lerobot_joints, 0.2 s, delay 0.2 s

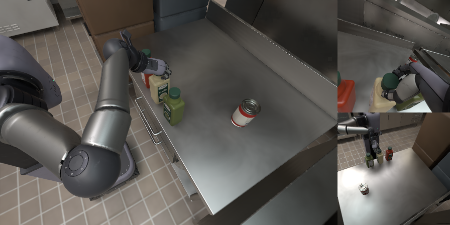R joints 109 63 82 132 58 76 -65, 482 -113 1082, 26 38 -89, 84 -54 2, 35, tips 12 14 104, 18 61 106, 3 61 106, -11 53 102. Torso joints 804. Camera 296 -507 1495, 27 45 -85, 87 -49 2
{"j1.pos": 108.7, "j2.pos": 63.4, "j3.pos": 81.7, "j4.pos": 132.3, "j5.pos": 57.9, "j6.pos": 76.3, "j7.pos": -64.9, "grip.pos": 43, "thumb_x.pos": 11.6, "thumb_y.pos": 14.0, "thumb_z.pos": 104.4, "index_x.pos": 18.0, "index_y.pos": 60.7, "index_z.pos": 105.6, "middle_x.pos": 3.4, "middle_y.pos": 61.5, "middle_z.pos": 106.2, "ring_x.pos": -10.6, "ring_y.pos": 53.3, "ring_z.pos": 102.3, "t1.pos": 804.3}

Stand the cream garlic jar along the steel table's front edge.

{"j1.pos": 108.3, "j2.pos": 63.9, "j3.pos": 81.2, "j4.pos": 132.9, "j5.pos": 57.1, "j6.pos": 76.0, "j7.pos": -64.5, "grip.pos": 24, "thumb_x.pos": 15.5, "thumb_y.pos": 50.0, "thumb_z.pos": 91.4, "index_x.pos": 17.0, "index_y.pos": 39.8, "index_z.pos": 98.7, "middle_x.pos": 3.4, "middle_y.pos": 47.6, "middle_z.pos": 101.1, "ring_x.pos": -10.6, "ring_y.pos": 52.3, "ring_z.pos": 102.3, "t1.pos": 804.5}
